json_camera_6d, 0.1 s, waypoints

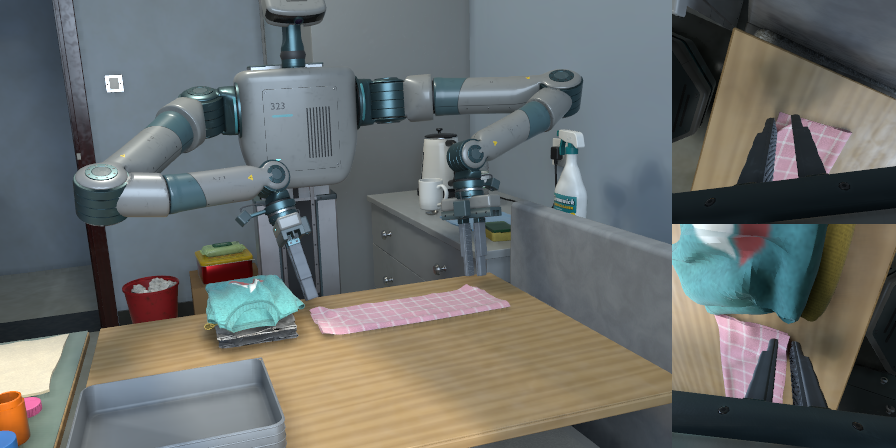R -54 146 1310, 34 94 -10, -17 16 97, 17. L 313 104 1403, 7 100 -2, 70 -7 -71, 20. Base. Camera 478, -5 -97 -23
{"right": {"position": [-0.054, 0.146, 1.310], "rotation": [-0.926, 0.310, -0.213, -0.170, 0.160, 0.972], "gripper": 0.017}, "left": {"position": [0.313, 0.104, 1.403], "rotation": [0.708, -0.037, 0.705, 0.702, -0.066, -0.709], "gripper": 0.020}, "base": [0.000, 0.000, 0.000]}

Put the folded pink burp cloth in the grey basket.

{"right": {"position": [-0.052, 0.137, 1.306], "rotation": [-0.926, 0.310, -0.213, -0.170, 0.160, 0.972], "gripper": 0.020}, "left": {"position": [0.311, 0.095, 1.397], "rotation": [0.708, -0.036, 0.705, 0.703, -0.063, -0.709], "gripper": 0.020}, "base": [0.000, 0.000, -0.001]}
